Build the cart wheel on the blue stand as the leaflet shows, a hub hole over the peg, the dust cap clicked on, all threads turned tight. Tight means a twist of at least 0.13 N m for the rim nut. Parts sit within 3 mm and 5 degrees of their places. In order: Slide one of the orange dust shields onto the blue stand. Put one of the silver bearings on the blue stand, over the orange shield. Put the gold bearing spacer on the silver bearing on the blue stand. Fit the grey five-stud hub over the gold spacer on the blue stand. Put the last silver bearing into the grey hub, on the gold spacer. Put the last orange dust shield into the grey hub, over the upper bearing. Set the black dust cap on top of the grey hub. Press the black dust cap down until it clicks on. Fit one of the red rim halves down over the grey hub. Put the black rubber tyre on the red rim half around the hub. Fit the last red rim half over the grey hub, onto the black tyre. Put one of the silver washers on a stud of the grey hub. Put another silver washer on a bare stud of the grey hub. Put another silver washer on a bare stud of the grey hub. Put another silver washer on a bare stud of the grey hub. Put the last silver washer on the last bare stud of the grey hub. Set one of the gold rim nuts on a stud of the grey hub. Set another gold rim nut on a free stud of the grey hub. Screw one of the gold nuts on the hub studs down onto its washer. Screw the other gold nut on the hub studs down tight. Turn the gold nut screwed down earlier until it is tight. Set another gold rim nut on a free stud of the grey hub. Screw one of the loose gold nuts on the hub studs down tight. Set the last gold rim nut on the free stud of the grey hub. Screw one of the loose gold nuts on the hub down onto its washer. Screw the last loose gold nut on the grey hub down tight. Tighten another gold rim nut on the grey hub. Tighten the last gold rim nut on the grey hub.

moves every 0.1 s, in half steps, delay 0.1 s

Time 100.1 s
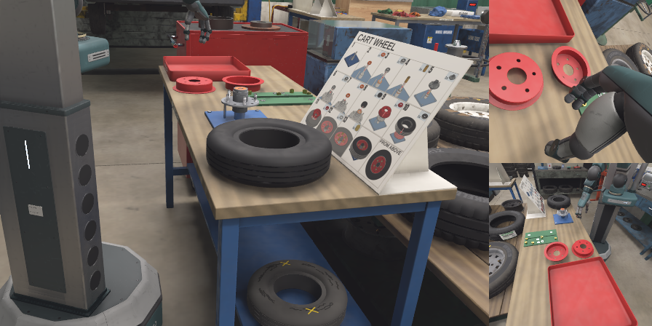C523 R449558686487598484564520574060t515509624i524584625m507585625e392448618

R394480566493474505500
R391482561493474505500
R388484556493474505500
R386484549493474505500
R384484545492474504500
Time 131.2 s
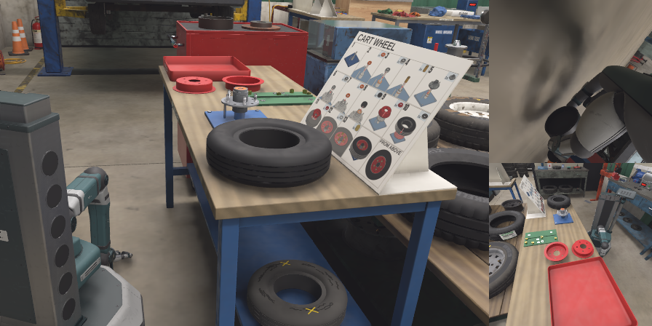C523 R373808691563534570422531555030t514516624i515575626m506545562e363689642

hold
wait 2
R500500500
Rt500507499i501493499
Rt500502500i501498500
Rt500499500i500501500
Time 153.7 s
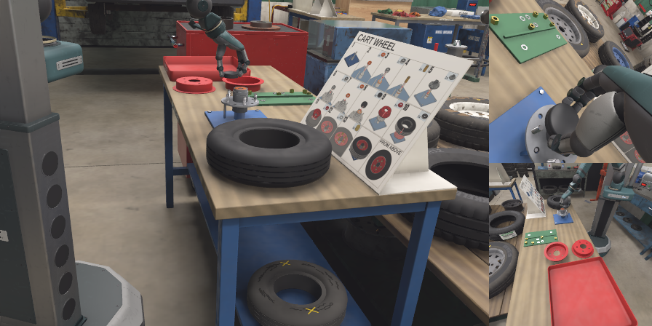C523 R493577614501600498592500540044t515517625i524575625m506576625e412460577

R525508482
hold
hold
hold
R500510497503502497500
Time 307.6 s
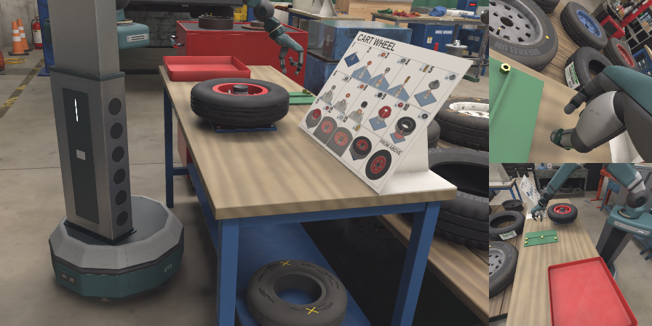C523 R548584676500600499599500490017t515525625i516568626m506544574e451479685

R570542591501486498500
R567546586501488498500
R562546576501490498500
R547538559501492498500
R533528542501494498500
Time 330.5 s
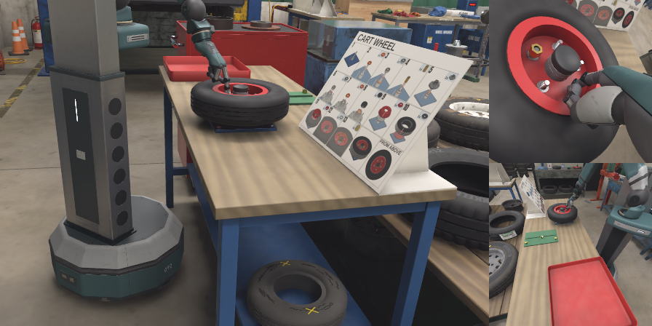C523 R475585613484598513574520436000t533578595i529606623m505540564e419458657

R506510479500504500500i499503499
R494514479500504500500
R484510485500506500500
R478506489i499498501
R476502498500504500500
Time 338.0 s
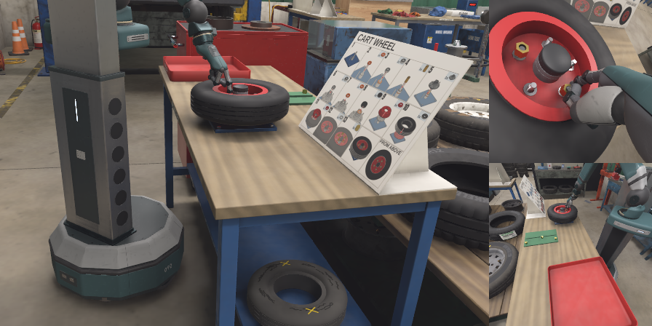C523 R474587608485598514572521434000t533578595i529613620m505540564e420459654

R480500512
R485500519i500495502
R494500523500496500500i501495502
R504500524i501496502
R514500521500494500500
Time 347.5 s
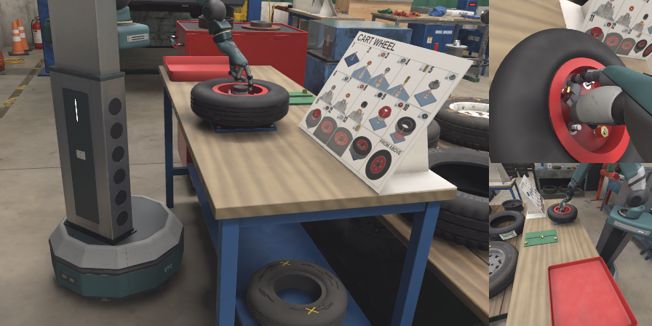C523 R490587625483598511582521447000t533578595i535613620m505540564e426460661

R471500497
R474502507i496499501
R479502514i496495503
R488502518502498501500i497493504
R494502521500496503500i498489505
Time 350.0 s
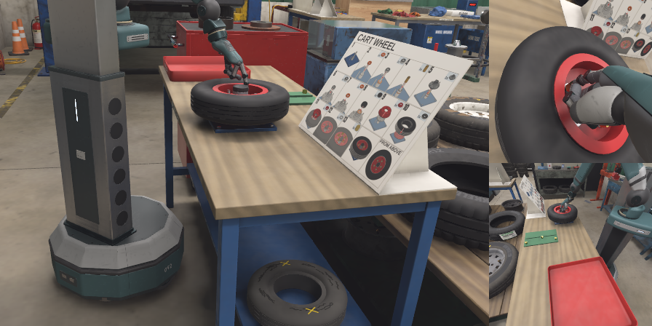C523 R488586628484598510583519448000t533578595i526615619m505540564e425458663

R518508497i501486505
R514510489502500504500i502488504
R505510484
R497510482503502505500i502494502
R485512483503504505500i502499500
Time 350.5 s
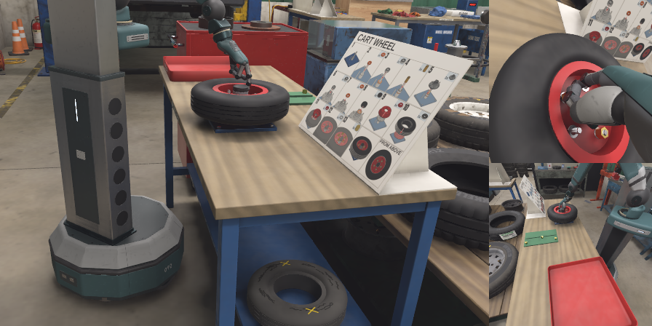C523 R491586626484598510583518448000t533578595i529600624m505540564e427460662

R479512485503504505500i500502499
R471512492503504505500i500503499
R470512496i498500500
Ri498500500
Ri496499501
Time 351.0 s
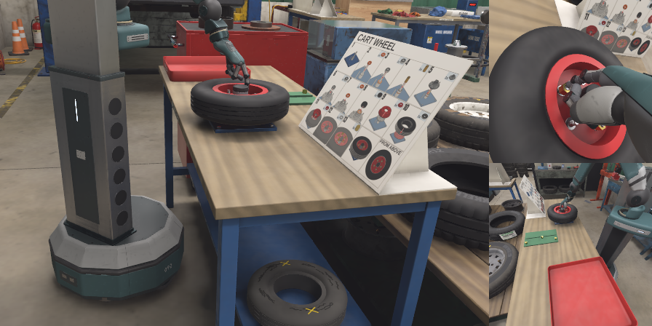C523 R488586625485598510582518446000t533578595i534608621m505540564e425459662

Ri495497502
R488510493i494497502
R489508491i493496502
R489500494i493496502
R491492495i493496502
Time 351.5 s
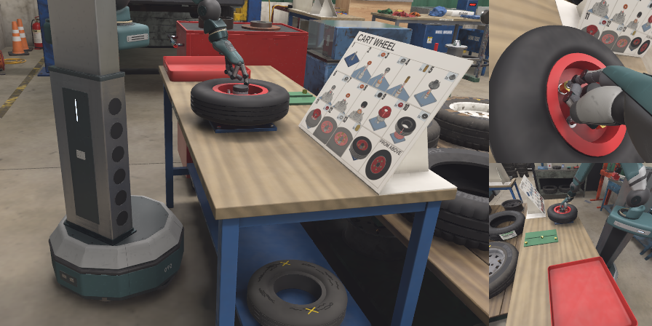C523 R487586625484598510582519446000t533578595i532611621m505540564e425459662

R491482492i493495502
R489476488500502503500
R492476488i500501499
R495480491500502500500i503503499
R498488496i504503499
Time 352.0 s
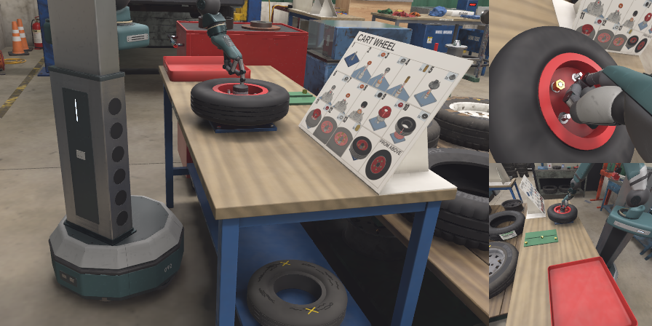C523 R486580624483598511581520445000t533578595i526608622m505540564e421456663

R498494499
hold
hold
R500516500
R500532500
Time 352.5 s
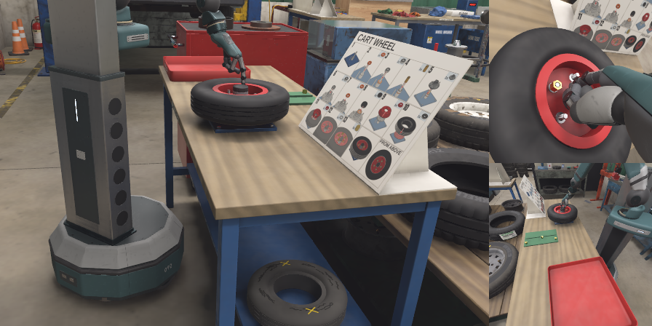C523 R485580623483598511581520445000t533578595i529609622m505540564e421456663

R500536500
R500530503
R496518512
R492508519500498500500
R495500522500496500500
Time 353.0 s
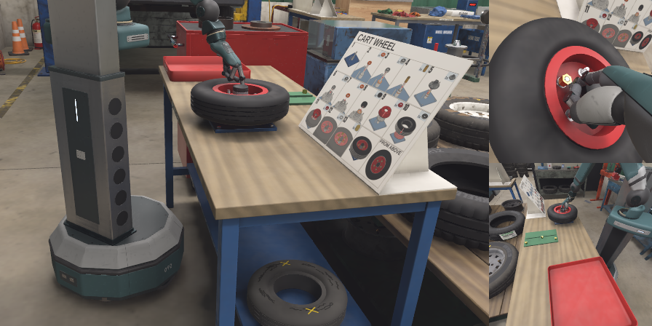C523 R485587625483598511581520445000t533578595i527610622m505540564e424459661

R499500523500494500500
R508500522500494500500i503501499
R518500520500494500500
R525502513
R529502503502496501500i503505498
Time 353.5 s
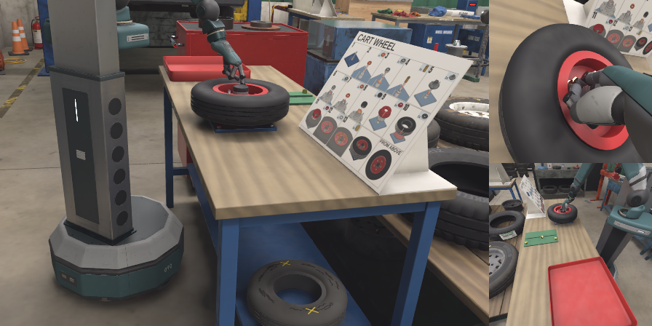C523 R486587629483598511583520448000t533578595i528604623m505540564e425459663

R528502492i503508497
R522500482500500500500i502509497
R512500476500504500500i500506498
R499500476500506500500i499502500
R490500481i498498501
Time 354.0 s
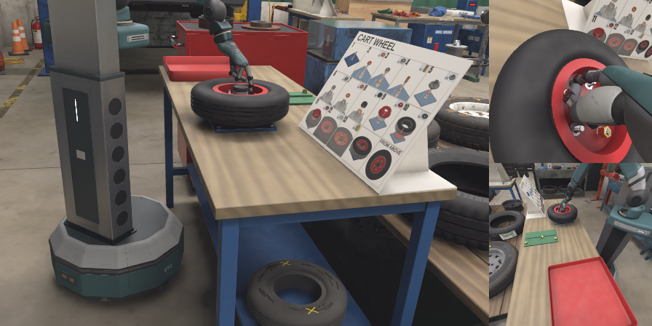C523 R490587626482598511583521448000t533578595i531613620m505540564e427461661

R482498488498504499500
R478498495
R476500501500502500500i498497501
R477502509i499495502
R485502516
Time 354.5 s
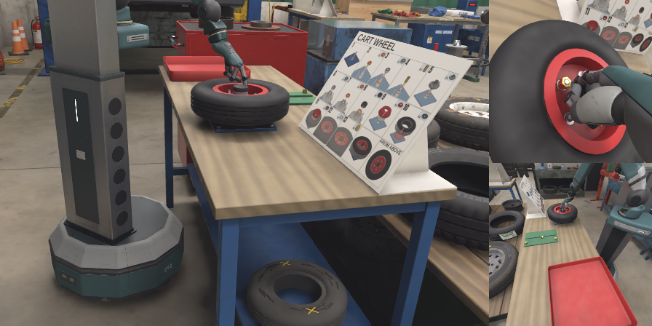C523 R485587625483598511581521446000t533578595i528612621m505540564e425459661

R494500521500498500500i501496501
R499500523500496500500
R509500520500494500500i502499500
R517500517500494500500i502500500
R524500509i501501500
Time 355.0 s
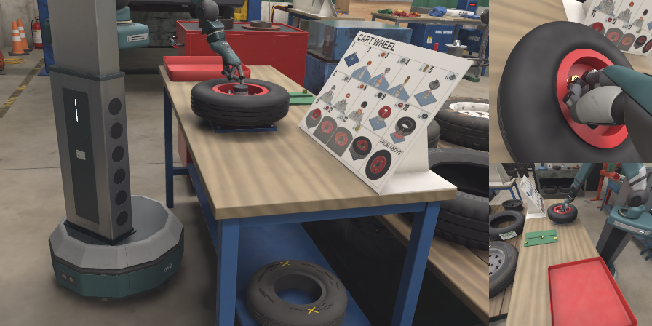C523 R486587629483598511583521448000t533578595i528606622m505540564e425458663

R526500500500498500500
R525500492i501505499
R521500484i501506498
R512500476500502500500i500507498
R500500472500506500500i499507498
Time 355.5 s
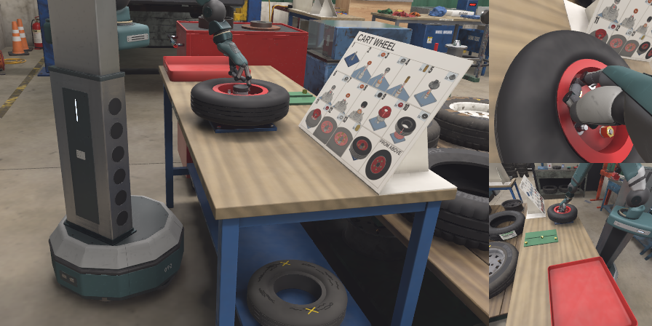C523 R491587627482598511583521449000t533578595i531607622m505540564e427461662

R486500476i498507498
R478500482500506500500
R477498494i498500499
R476500501500504500500i498499500
R478500508i499497501
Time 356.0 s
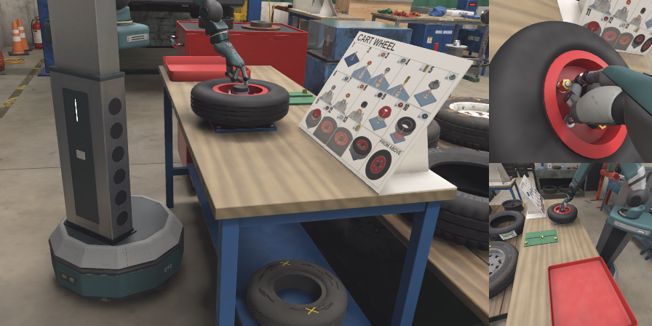C523 R487587624483598511581521446000t533578595i528614619m505540564e425460661

R483500515500500500500
R492500519500496500500i500497501
R499500523i501496501
R509500520500494500500
R518500520500494500500i502497501
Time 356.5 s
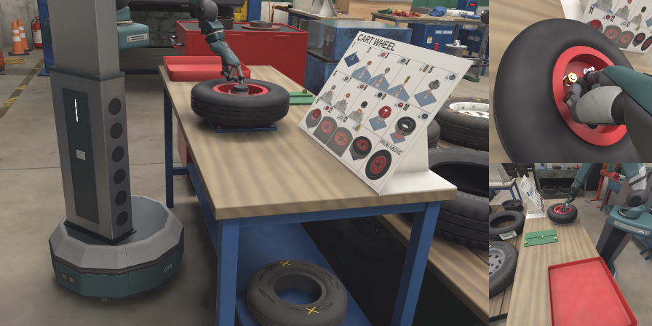C523 R484587628483598511582521447000t533578595i525609621m505540564e424458662

R525502513500494500500i503499501
R530502504i504500500
R529500493i504503499
R524500483i505507498
R515500476500502500500i502509497
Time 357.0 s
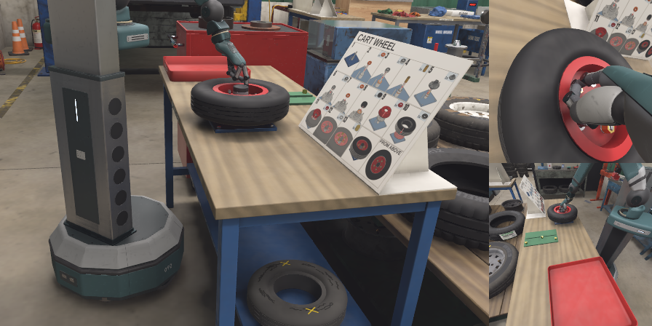C523 R490587628482598511583521449000t533578595i531603623m505540564e427460662

R501500473500504500500i501507498
R489498476500506500500i500508497
R481500482500506500500i499505499
R476500491i497502500
R474500500500504500500i496500501
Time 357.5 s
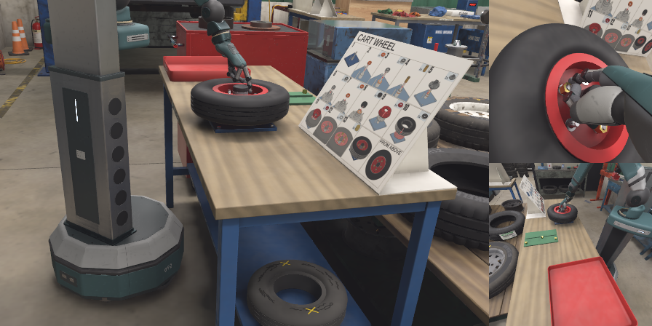C523 R488587624482598511582521446000t533578595i533617619m505540564e426460660

R477500507500502500500i495495502
R483500515i496494502
R491500521500496500500i497493503
R499500523i500496502
R509500520500494500500i501497501
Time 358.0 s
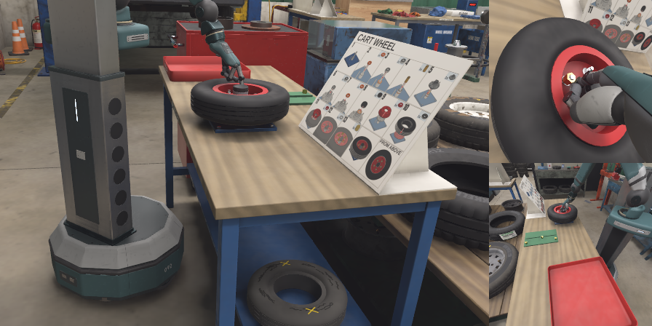C523 R484587627483598511582521446000t533578595i525610621m505540564e424458662

R517502517500494500500
R525502510500494500500
R529500503i503503499
R528498492i503504499
R522498482
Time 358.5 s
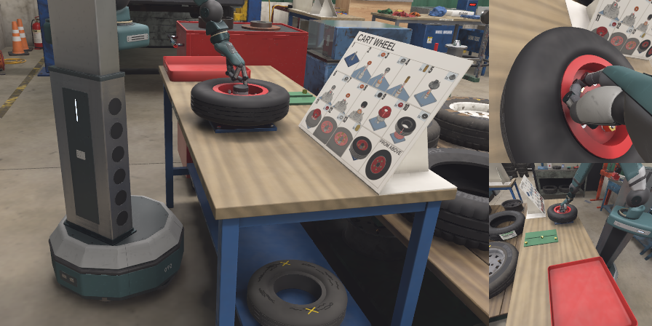C523 R489588629482598511584521449000t533578595i529605623m505540564e427460663

R512500476500504500500i501506498
R500500472500506500500i499506498
R489500476500506500500i499506498
R480500481500506500500i498503499
R475500490i497501499
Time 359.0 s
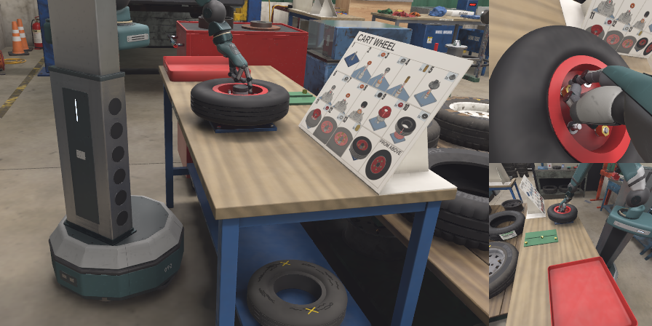C523 R489588624482598511582521447000t533578595i532615619m505540564e427461661

R476500498500504500500i496497501
R483498502i497496501
Ri499497501
Ri500498501
Ri501498501
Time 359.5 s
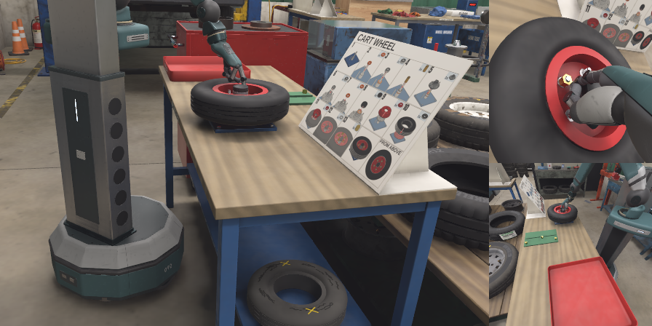C523 R486587624483598512581521445000t533578595i528612620m505540564e425460660

hold
R495500506
R490500515500498500500
R494500521500496500500
R498500522500496500500i501500500
R509500520500496500500i503500500
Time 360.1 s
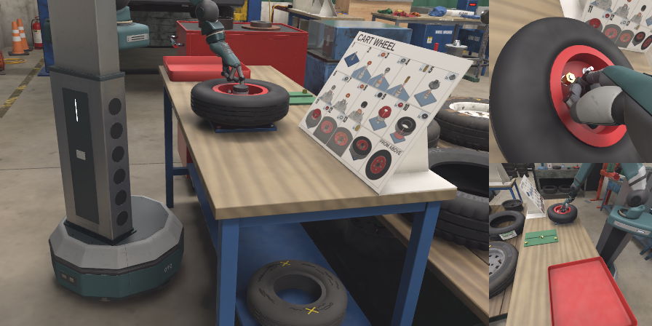C523 R484588627482598511582521446000t533578595i526610621m505540564e425459662

R518500520500494500500
R525500513500494500500i504501500
R527500501500496500500i503503499
R526500490i501504499
R520500482i500505498
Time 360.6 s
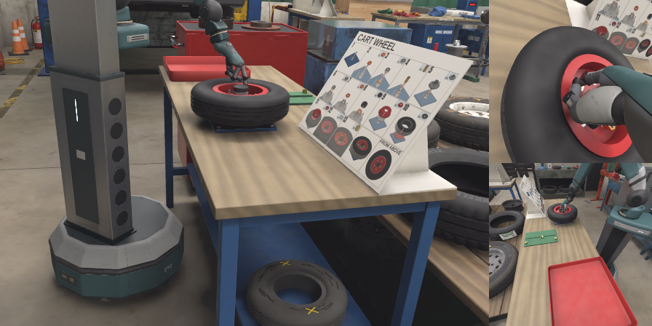C523 R489588629482598511584521449000t533578595i531608622m505540564e427460662

R509500479500504500500i499503499
R499500476
R488500477500506500500i498501500
R481500485500506500500i497499500
R477500494
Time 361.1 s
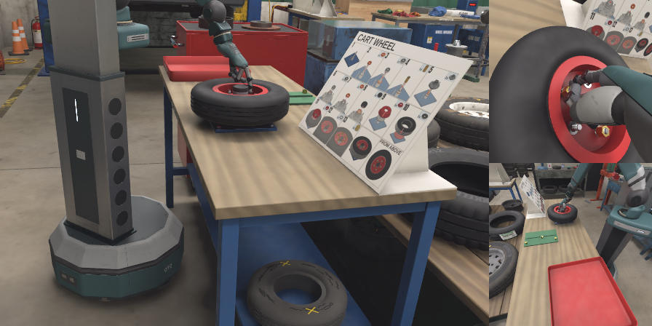C523 R490588624482598511582521447000t533578595i530613620m505540564e427461660

R475500503i498498501
R478500511i499497501
R485500516i500497502
R492500519500498500500i501497501
R499500520500496500500i502497501
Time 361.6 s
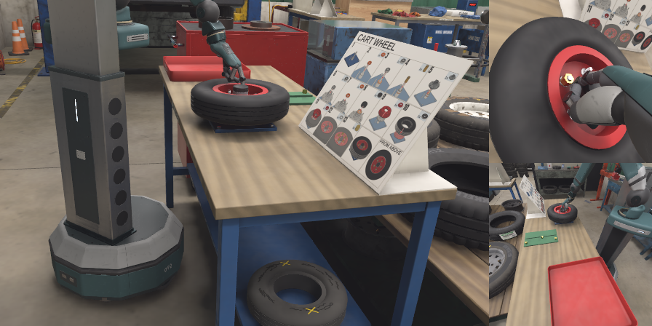C523 R484588626483598512581521446000t533578595i526611621m505540564e425459661

R509500520500494500500i503497501
R516500521500494500500i503497501
R526500516500494500500i506499500
R532500511i508500500
R535502505i510503499
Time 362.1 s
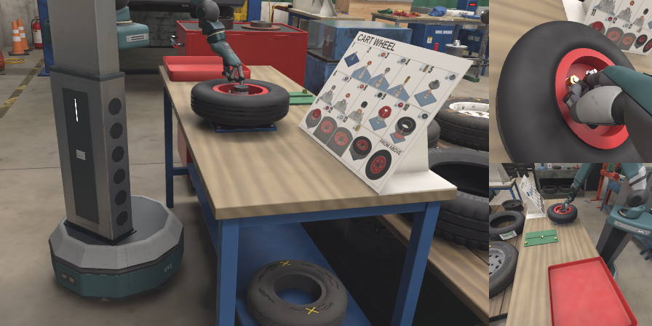C523 R486587628483598511582521447000t533578595i521604623m505540564e426459662

R533502498i511503499
R526504493499496502500i513510497
R519504490499498502500i514517495
R508504491500500500500i512523494
R498504493500502500500i512525492
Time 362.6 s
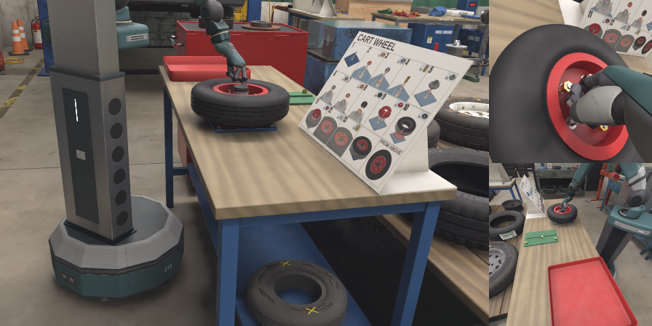C523 R488587624483598511582520447000t533578595i526590626m505540564e426461660

R491504498i510527491
R490504502i509524491
R491504508i509524490
R494502513i507521491
R498500519i506520491
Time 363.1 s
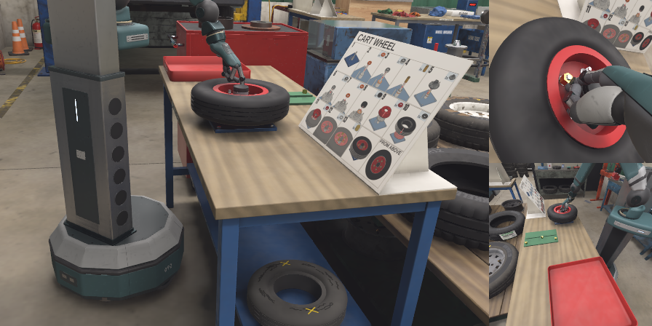C523 R485588625483598511581520446000t533578595i533604623m505540564e425459661

R504496524500496500500i505516492
R508482519i503514493
R507470511i500512493
R506458502500498500500
R503456503i496496502
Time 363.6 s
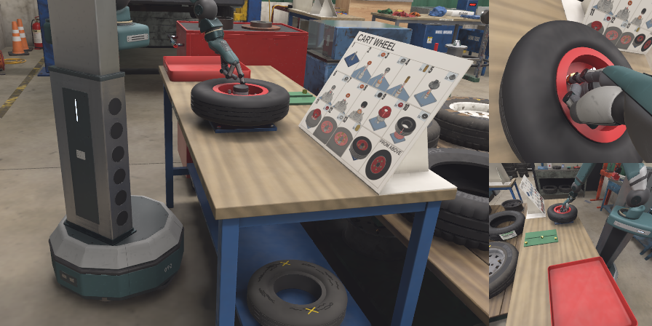C523 R484584628483598511582521447000t533578595i535624615m505540564e422456664

R500470503i495491505
Ri496492504
Ri498496501
R503500500i499498500
R500498500i500501499
